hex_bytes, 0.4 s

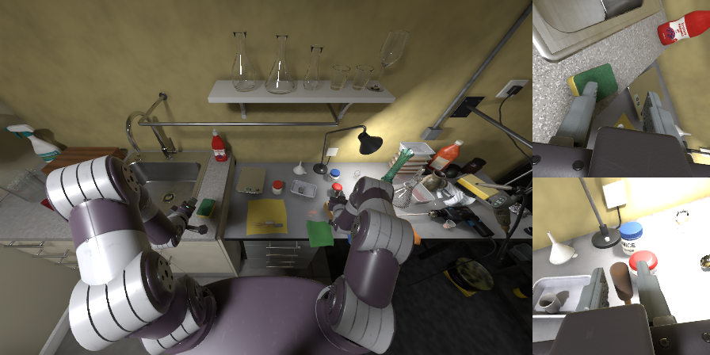R 366 736 551, 22 26 94, 97 0 -22, 33. L -312 616 395, -12 57 82, 58 -63 52, 51. Base. Head 0 48. Camera 1695, 0 74 67, 100 0 0

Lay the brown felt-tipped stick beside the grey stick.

7FD7F97FF800800800C1D800800800800800800759800800800800800
